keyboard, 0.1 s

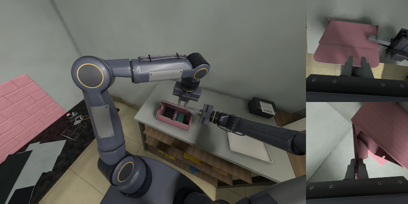R 217 489 378, -82 20 54, -26 71 -66, 7. L 153 398 346, 4 99 13, 92 1 -39, 20. Base. Camera 618, 0 75 67, 100 0 0

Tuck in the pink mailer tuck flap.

R> x2
